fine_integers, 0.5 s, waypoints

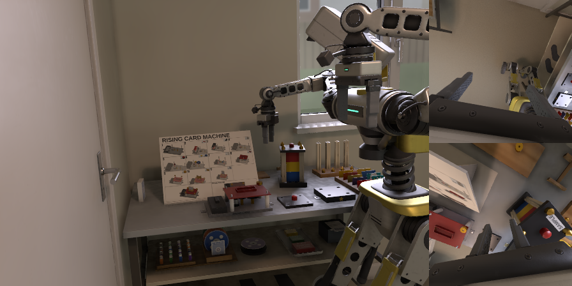R 233 -512 984, 0 1 -100, -75 -66 -1, 38. L 268 302 1179, 0 0 -100, 0 -100 0, 110. Base. Camera 683 1042 1293, -13 -97 -19, -99 14 -6
23320,-51179,98410,-28585,12841,-19,3771,26845,30169,117867,31413,-2,0,11000,0,0,0

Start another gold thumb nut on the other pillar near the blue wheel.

24886,-65811,97120,-31376,2066,14,3771,26883,30145,117892,31420,-3,4,11000,14,-3,-1
